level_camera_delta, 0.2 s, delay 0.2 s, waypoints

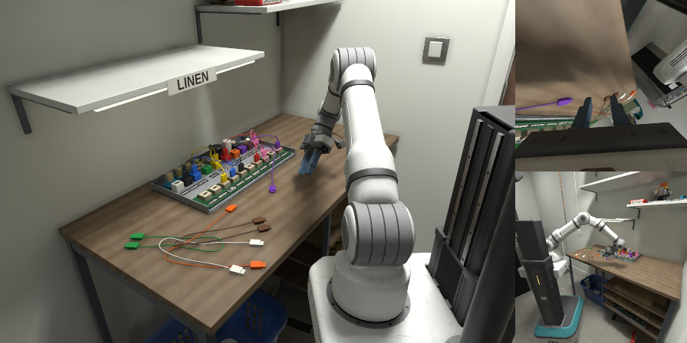R 136 569 1062, -42 68 -60, 49 -39 -78, 31. Base. Camera 651, -2 47 88, 100 4 0

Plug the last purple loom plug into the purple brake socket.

R458489503520435523500 B500500500
